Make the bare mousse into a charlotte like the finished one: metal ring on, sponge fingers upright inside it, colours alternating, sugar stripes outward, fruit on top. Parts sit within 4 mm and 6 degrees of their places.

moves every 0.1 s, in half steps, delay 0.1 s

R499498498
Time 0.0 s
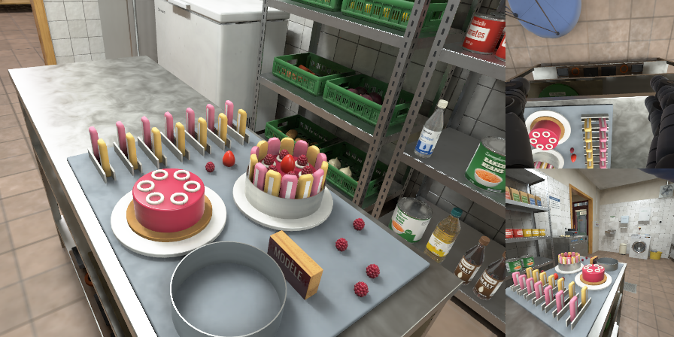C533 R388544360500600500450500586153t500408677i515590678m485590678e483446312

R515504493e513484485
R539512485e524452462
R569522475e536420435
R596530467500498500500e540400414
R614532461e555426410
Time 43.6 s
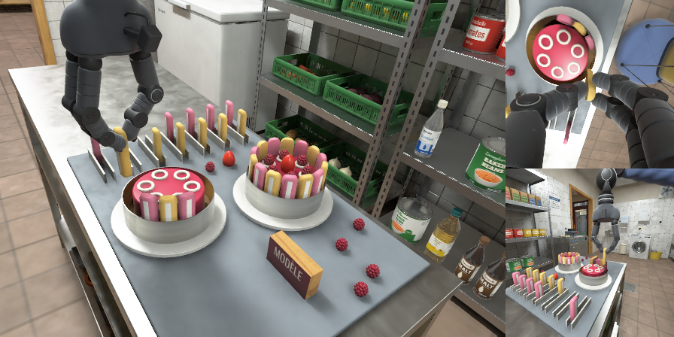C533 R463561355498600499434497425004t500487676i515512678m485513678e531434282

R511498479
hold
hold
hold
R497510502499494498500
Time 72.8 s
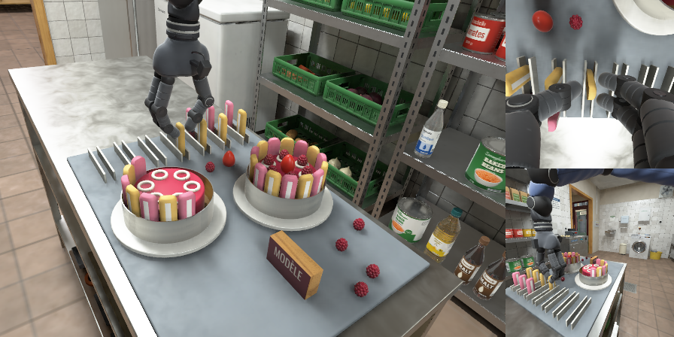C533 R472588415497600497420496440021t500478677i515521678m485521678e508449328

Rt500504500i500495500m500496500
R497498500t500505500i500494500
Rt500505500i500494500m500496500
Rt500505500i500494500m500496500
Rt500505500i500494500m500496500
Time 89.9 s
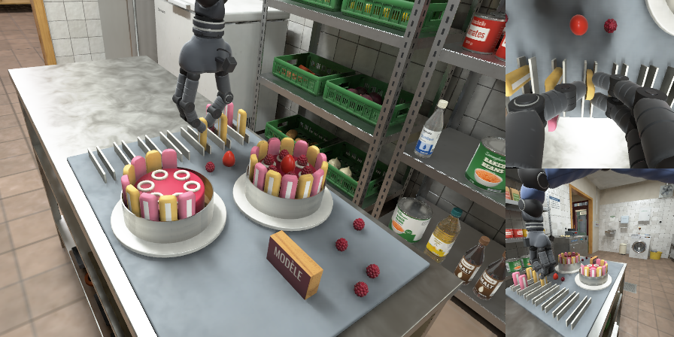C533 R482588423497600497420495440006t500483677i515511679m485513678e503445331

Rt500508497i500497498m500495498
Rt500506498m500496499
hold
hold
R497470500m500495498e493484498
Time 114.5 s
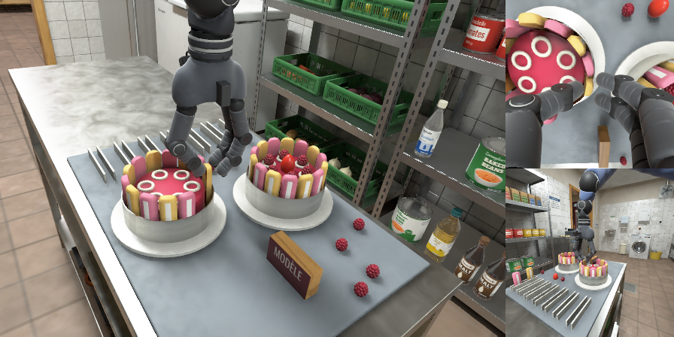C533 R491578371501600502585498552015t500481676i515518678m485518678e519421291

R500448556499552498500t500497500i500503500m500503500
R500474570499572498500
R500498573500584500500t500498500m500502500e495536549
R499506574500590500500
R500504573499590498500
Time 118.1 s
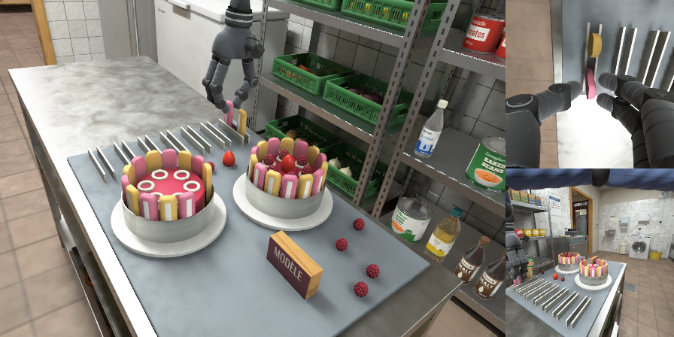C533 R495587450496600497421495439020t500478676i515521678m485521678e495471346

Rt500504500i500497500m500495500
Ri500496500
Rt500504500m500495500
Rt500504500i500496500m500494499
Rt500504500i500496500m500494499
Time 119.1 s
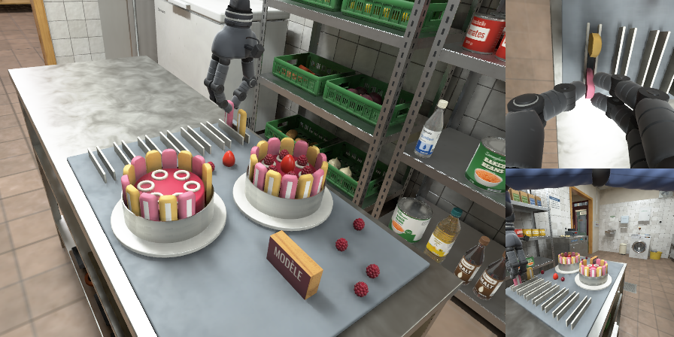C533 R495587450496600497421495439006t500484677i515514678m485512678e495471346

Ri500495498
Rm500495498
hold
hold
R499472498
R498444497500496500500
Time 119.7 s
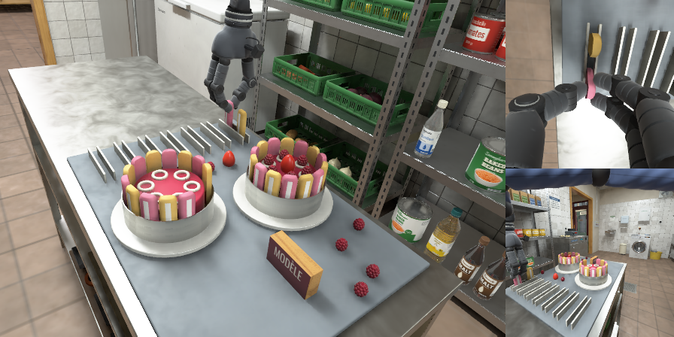C533 R495586450496600497421495439005t500486676i515514677m485512678e496470346

R496416485502478499500
R496404468502458499500t500507498m500494498
R496418442500440500500e517416459
R494444419499424498500
R496470405500416500500
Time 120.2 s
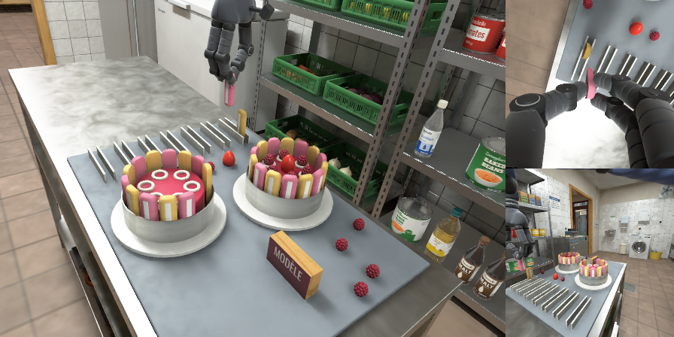C533 R495565438499600497456497410004t500486676i515514677m485512678e501448334

R495486401498416501500
R495492398498416501500
R494492399498416501500
R492492398498416501500e522444433
R494492399498418501500
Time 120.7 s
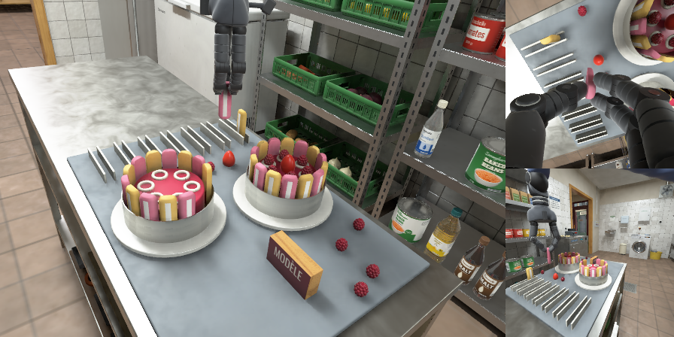C533 R493563410502600498536497407004t500486676i515514677m485512678e511430313

R494492399498418501500
R494492399498416501500
R495494398498418501500
R494494399498418501500e527474424
R494496399498422501500e538494421
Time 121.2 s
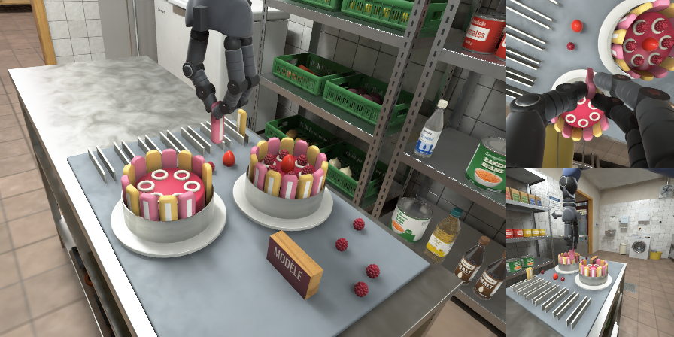C533 R492561382503600499592497461004t500486676i515514677m485512678e516418292

R495496404498432501500
R496498422498456501500
R494500446498482501500
R496500475
R496500495497500500500
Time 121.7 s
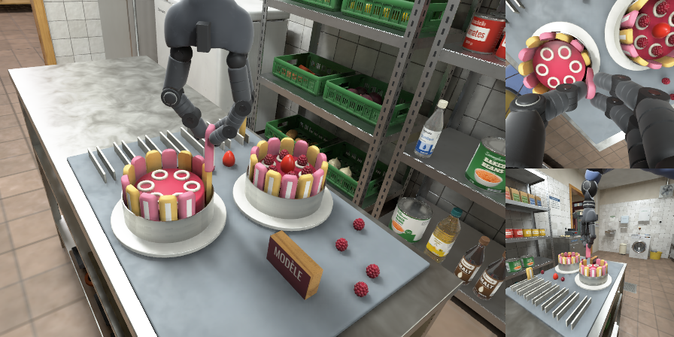C533 R491561363503600501600497496004t500486676i515514677m485512678e522416277

hold
R497498500
hold
R499496498500500500500
R497504500500496500500
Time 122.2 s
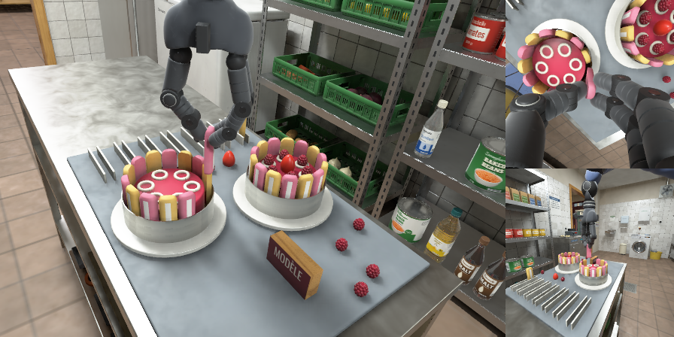C533 R491562363503600500600497496004t500486676i515514677m485512678e521416278

R497518500500488500500e515524503
R497532500501484502500e531550504
R497540500501484502500e535556503
R497550500501488502500
R496556501500494500500
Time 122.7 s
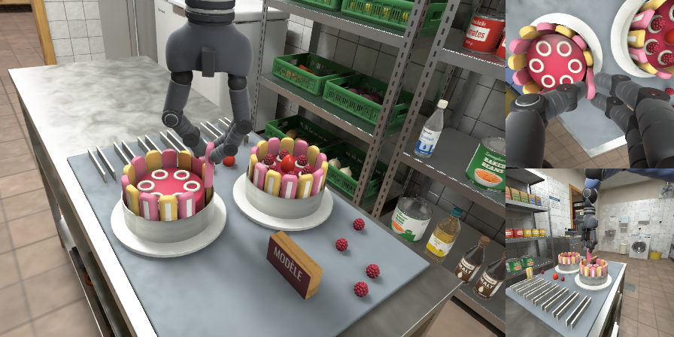C533 R491572363501600500600499508004t500486676i515514677m485512678e527426279

R496552501
R497544500
R499532498
R499520498
R497510500
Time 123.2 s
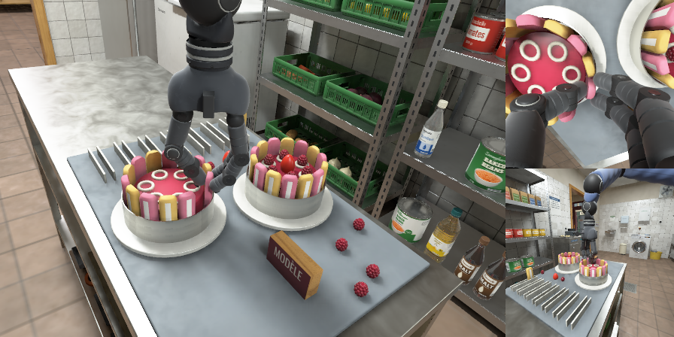C533 R492583363502600500600498509004t500486676i515514677m485512678e530434284

hold
R497502500
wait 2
Rt500503499i500498500m500497499
Rt500499500i500499500m500499500
Rt500498500i500501500m500502500
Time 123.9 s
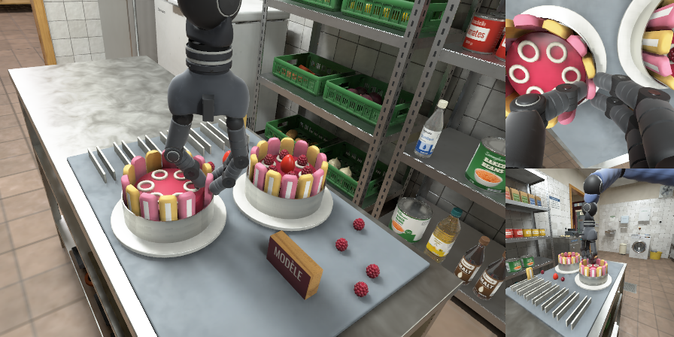C533 R491583363502600500600498509004t500486676i515514678m485512678e530434284

Rt500497500i500503500m500503500
Rt500497500i500504500m500504500
Ri500504500m500504500
Rt500498500i500501500m500504500
Rt500498500
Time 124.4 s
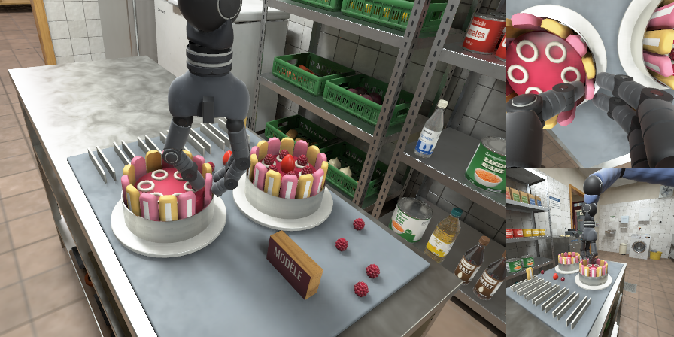C533 R491584363502600500600498509013t500482677i515518678m485516678e530434284

R497484500i500500501
R497458500i500501500e493474485
R499442516500514500500e487468490
R504440542500536500500
R506460564499558498500t500498500i500502500m500502500
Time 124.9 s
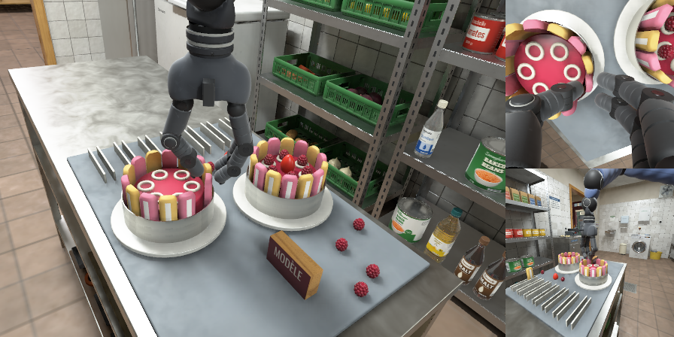C533 R492575365502600501600498500016t500480677i515518678m485518678e527428283

R508486577499576498500
R509504581499584498500m500502500
R511508580499586498500e490538560
R508506580500584500500
R508504580500584497500
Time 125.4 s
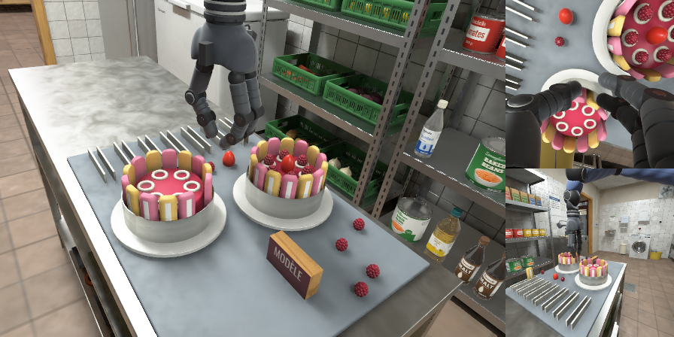C533 R496573387501600498573497432020t500478677i515520678m485520678e524437299

R509504578500584497500
R508506580500586497500
R511508580499586498500
R509508578500586500500e481550557
R509506578502584499500
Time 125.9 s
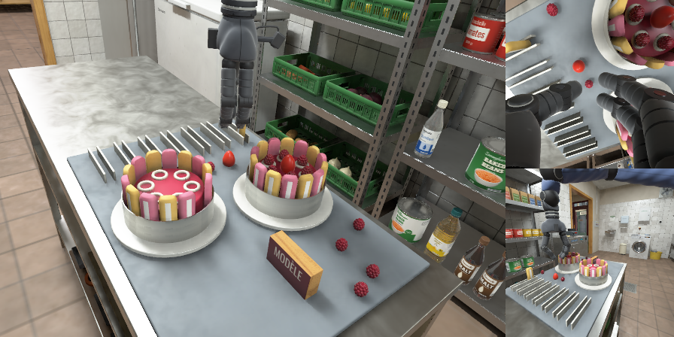C533 R499575409499600496499496400020t500478677i515520678m485521678e520450314

R509504578500584497500
R508506580499584498500e458534564
R509508581499584498500e451530568
R507504575500566497500e458536557
R506504561502538499500
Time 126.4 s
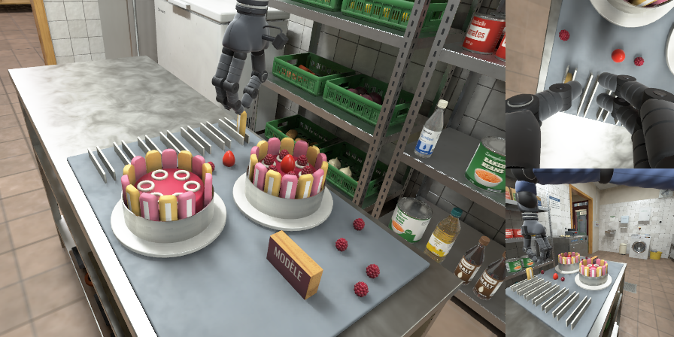C533 R502577431496600496427494432020t500478677i515520678m485521678e510460331

R505500539502516499500
R501500514
R497498502
R497498500502500499500
hold
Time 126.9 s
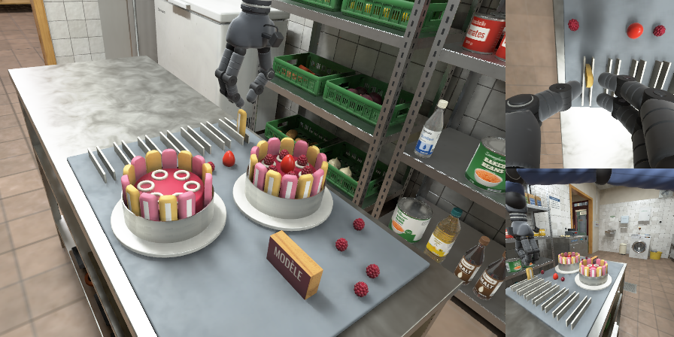C533 R504578439496600497420495441020t500478677i515520678m485521678e506463335

R497498500
R497510500
R499532498502496499500
R499542498
R497536500500498500500
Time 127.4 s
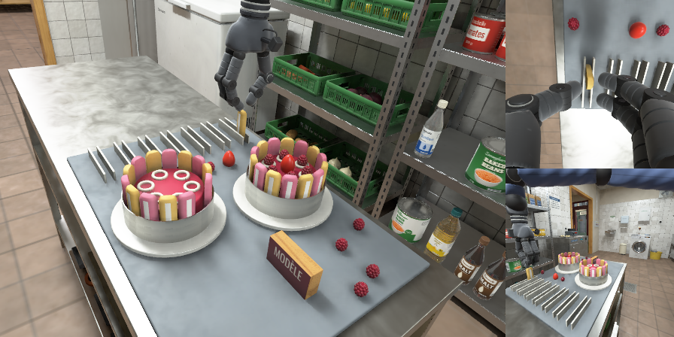C533 R504583438496600498421496439020t500478677i515520678m485521678e507466335

R496524501
hold
hold
Rt500504500i500496500m500496500
Rt500505500i500495500m500495500
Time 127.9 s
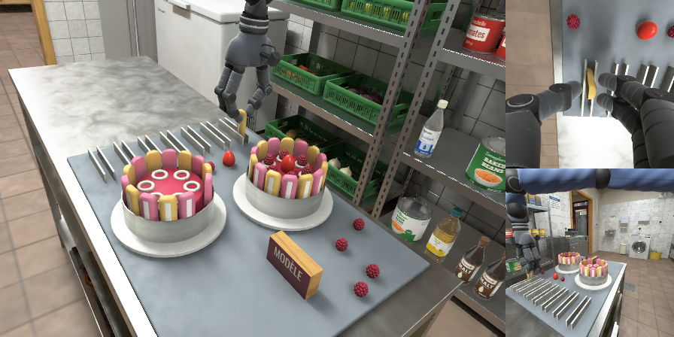C533 R504587439496600498421495439020t500478677i515520678m485520678e507469336

R497498500t500505500m500495500
Rt500505500i500495500m500495500
Rt500505500i500495500m500495500
Rt500505500i500495500m500495500
Rt500501500i500499500m500499500
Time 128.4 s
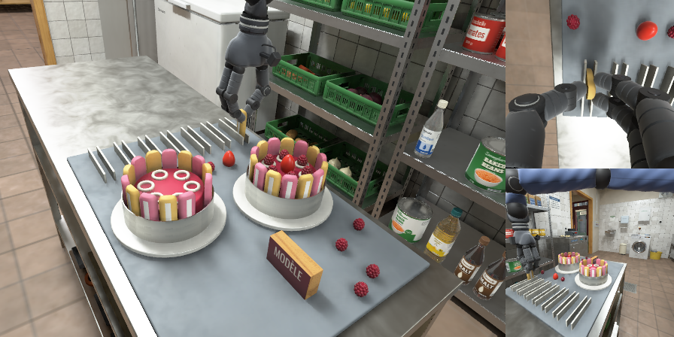C533 R504587439496600498421496439006t500486677i515513679m485513679e507469336

Rt500504498i500498499m500497499
Rt500507496i500495497m500495497
Rt500508496i500494497m500494497
hold
Rt500508497i500494498m500494498
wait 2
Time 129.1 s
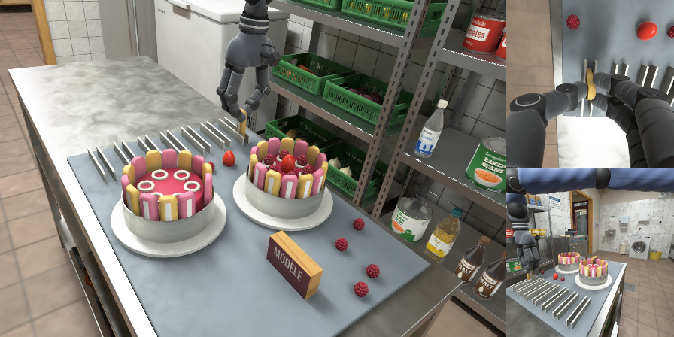C533 R504588439496600498421496439004t500487676i515513678m485513678e507469336

R497468500
R497440492499496498500
R491428459499474498500
R485434424500448500500e532426440
R481446399501428502500
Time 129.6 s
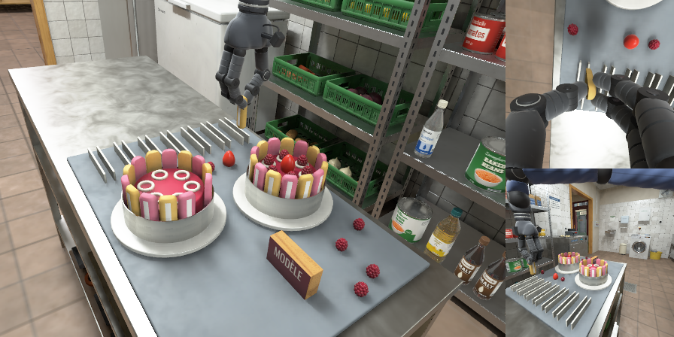C533 R502574430498600497435497424004t500487676i515513678m485513678e511455327

R478462386500414500500
R478470381500410500500
R479472383498410501500
R479470380498408501500e521434419
R476470380498408501500e517434417
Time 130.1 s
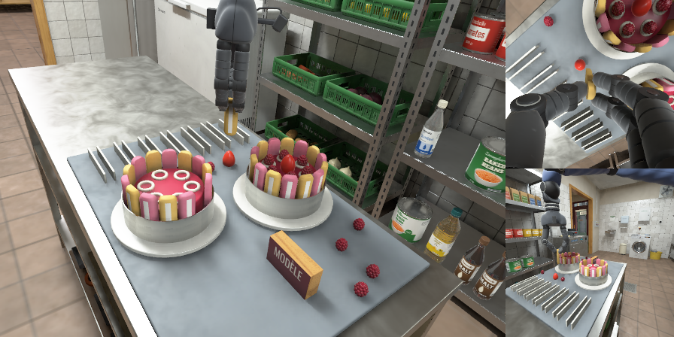C533 R497565398501600498514498401004t500487676i515513678m485513678e521435302

R476476380498410501500e517444417
R478482379498410501500
R478490379497412502500
R478496386497420502500
R484500409498448501500e512482436
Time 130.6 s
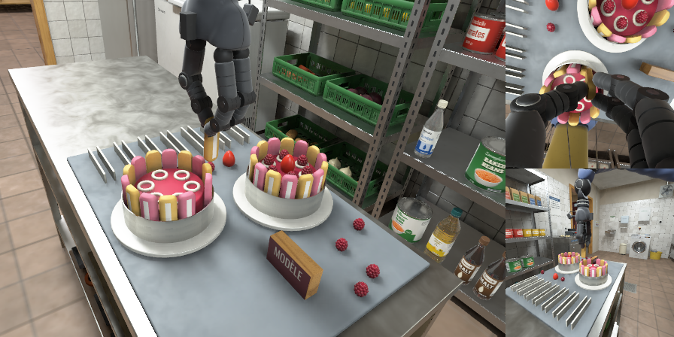C533 R491561365503600499582498443004t500487676i515513678m485513678e526422278

R487500437498476501500
R490500467
R496500491497498500500
hold
R498498501498500501500
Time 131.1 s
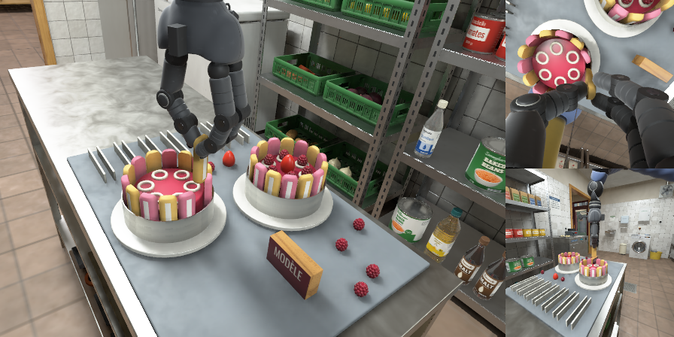C533 R489562356503600499588497453004t500487676i515513678m485513678e526420272

hold
R496500498
R494510499499500498500
R494524502499498496500
R494538502
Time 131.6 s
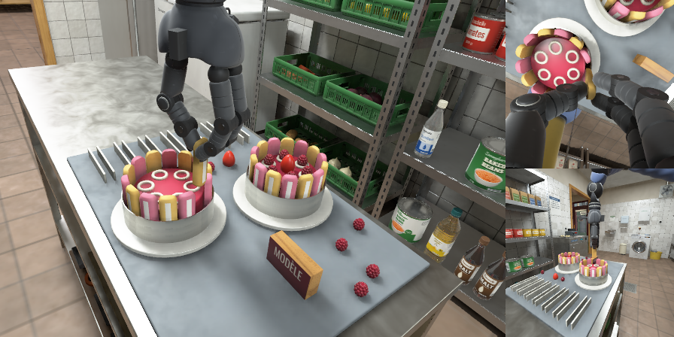C533 R489565356503600498588496453004t500487676i515513678m485513678e527422274

R496546501500500497500
R499552498500500497500
R499554498e513536523
R497550500e512534519
R496540501e511530514
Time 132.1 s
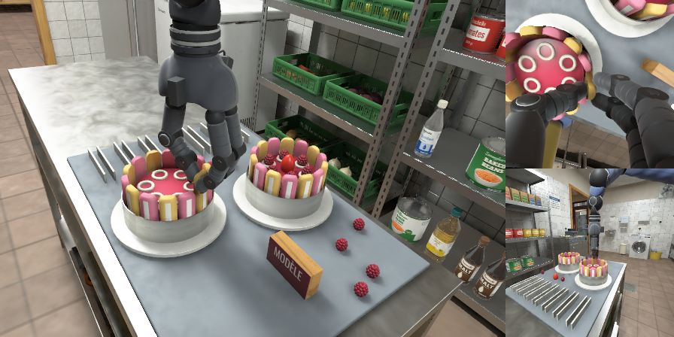C533 R489579356505600498588495454004t500487676i515513678m485513678e529430281

R497526500e509522508
R498514501
R497506500
hold
hold
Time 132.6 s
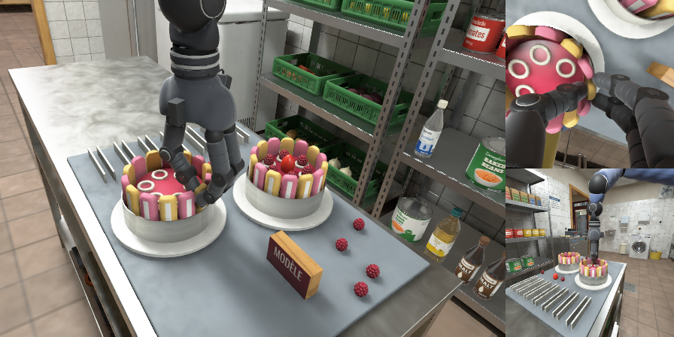C533 R489583356505600498588495454004t500487676i515513678m485513678e530433283

Rt500503499i500497499m500497499
Rt500499500i500499500m500499500
Rt500498500i500502500m500502500
Rt500498500i500503500m500503500
Rt500497500i500504500m500504500
Rt500497500i500504500m500504500
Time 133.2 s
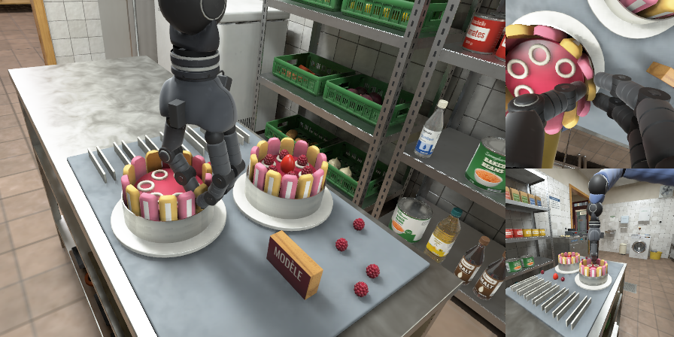C533 R489584356505600498588495454010t500484676i515516678m485516678e530433283

Rt500497500i500502500
Rt500498500i500501500
R497482500i500501500
R497456500t500499500
R498444504500484500500
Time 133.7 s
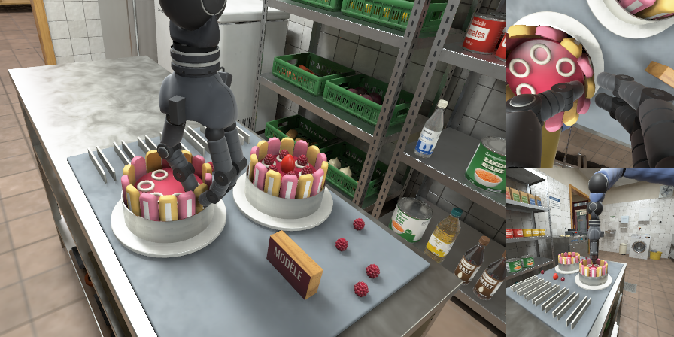C533 R489580356505600498588495454016t500481677i515518678m485518678e529431281

R499448516500454500500e485464487
R502466526498434501500t500502500i500499500m500498500e481470502
R505482536498432501500t500505499i500496499m500496499e484484515
R504492532498448501500t500501500i500499500m500499500e491494514
R501496514500476500500
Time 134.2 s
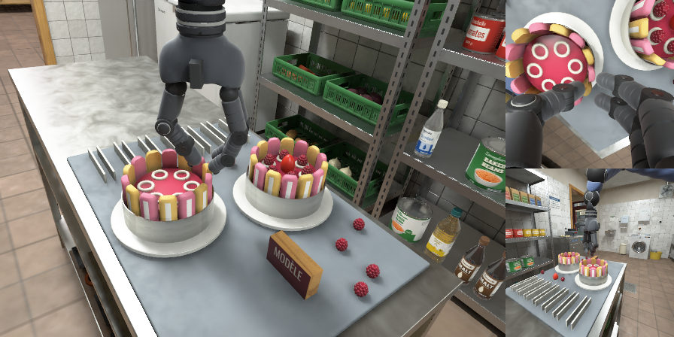C533 R491572363504600500600496504011t500483676i515516678m485516678e525423282

hold
hold
hold
R497518500500498500500
R497536500500496500500
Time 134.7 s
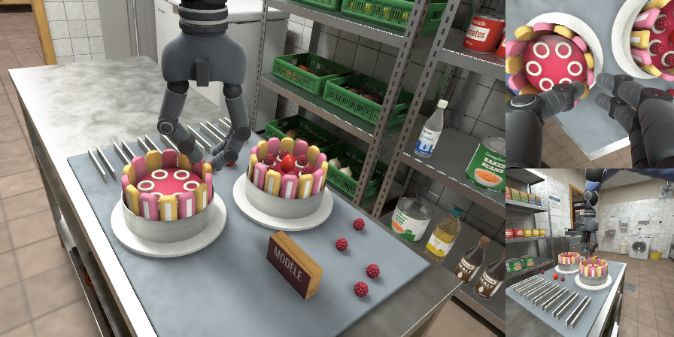C533 R491573363504600500600496507013t500482676i515517678m485517678e525424283

R500536500
R497528500
R496520501
R496514501
R497506500
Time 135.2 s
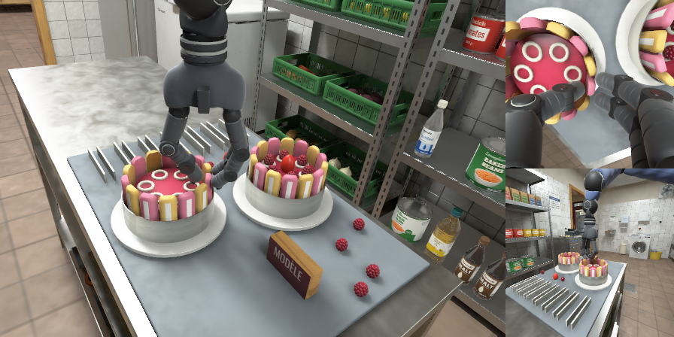C533 R491581363504600500600496508013t500482676i515517678m485517678e527430286

hold
R497498500
Rt500504500i500496500m500495500
hold
Rt500505500i500495500m500495500
Rt500505500i500495500m500495500
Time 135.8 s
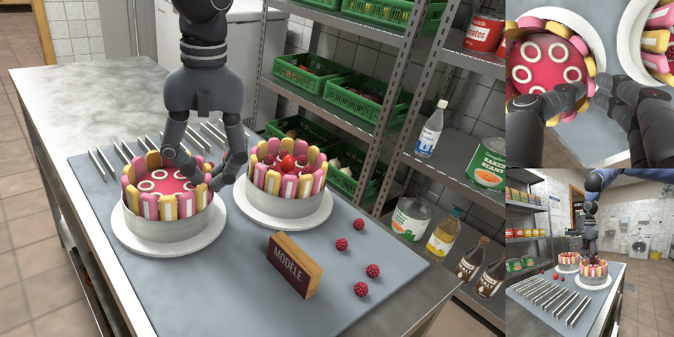C533 R491582363504600500600496508007t500485677i515514678m485513678e527430286

Rt500501500i500499500m500499500
Rt500503498i500498498m500497498
Rt500505497i500496498m500496498
Rm500496498
Rt500506498i500495499m500495499
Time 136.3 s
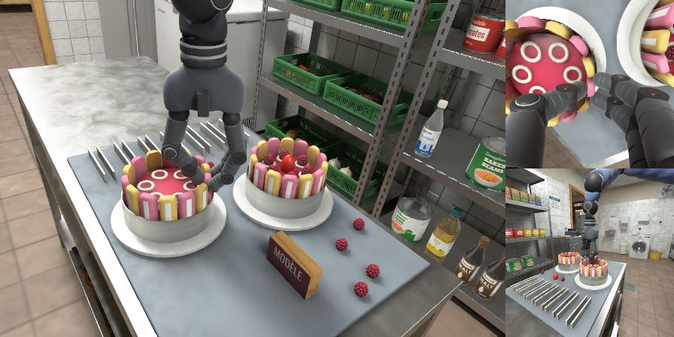C533 R491582363504600500600496508004t500486676i515513678m485512678e527430286

Rm500495498
hold
hold
R497496500500502500500
R497494500500508500500
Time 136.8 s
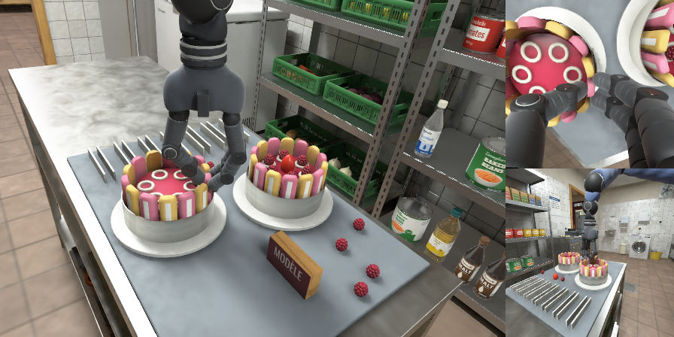C533 R491582363504600500600496507004t500486676i515513678m485512678e527430286

R498494501500512500500
R498498501500514500500
R497502500500512500500
R497502500500510500500e501504504
hold
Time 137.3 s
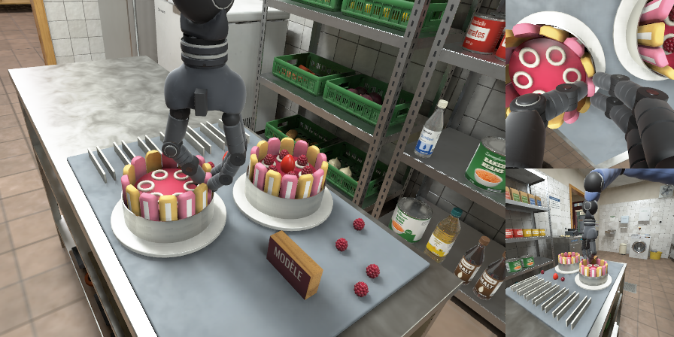C533 R491582363504600500600496497004t500486676i515513678m485511678e527431286

R497500500
hold
hold
Rt500503499i500498499m500498499
Rt500500501i500499500m500499500
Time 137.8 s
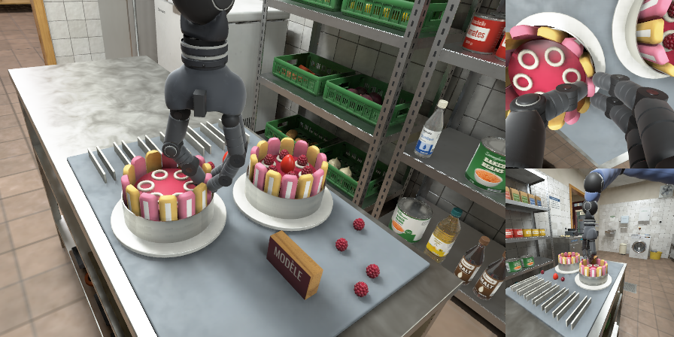C533 R491582363504600500600496495004t500486677i515513678m485512678e527431286

Rt500498500i500502500m500501500
Rt500497500i500503500m500503500
Rt500497499i500504500m500504500
hold
hold
R497496500t500499500m500501500
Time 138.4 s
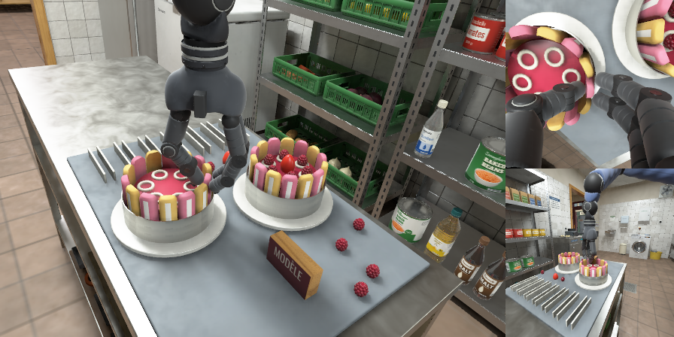C533 R491582363504600500600496495012t500482676i515517678m485516678e527431286

R497482500m500501500
R497460500e510506480
R505444516e513508478
R520442543e499496498
R532458571498502501500t500494500i500506500m500506500
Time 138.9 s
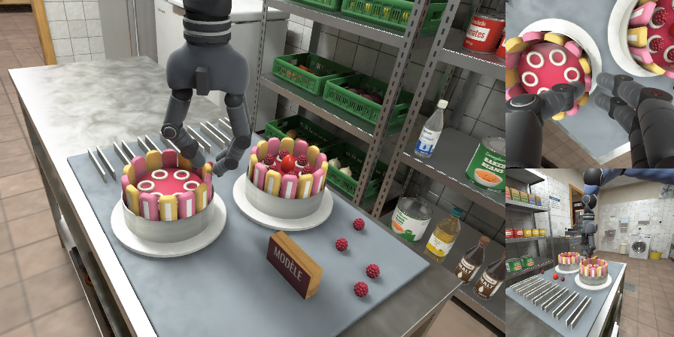C533 R493572367504600500600496495013t500482676i515517678m485517678e528429283

R540486595
R546506606500502500500m500505500
R548508609500502500500
R548508606500502500500e473530576
R547508605502502499500e468530577
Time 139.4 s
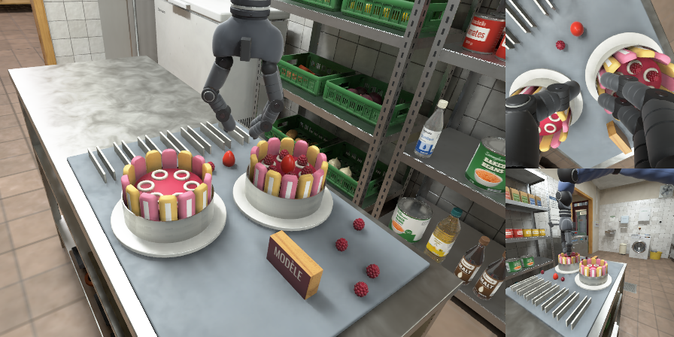C533 R507572396502600498600498493025t500476676i515523678m485523678e522435301

R546518603502502499500e470540576
R545532599502502499500e471556580
R541550590502502499500e473566576
R535566579502502499500e473574573
R528566564503502498500e476570561
